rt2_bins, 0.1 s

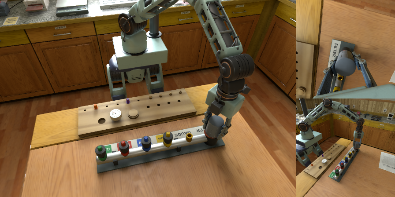R 597 189 83, 0 0 -100, 88 47 0, 52. Base. Camera 976 -138 694, -69 15 -71, 23 97 -2

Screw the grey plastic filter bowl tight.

0 128 128 128 128 128 121 176 128 128 128
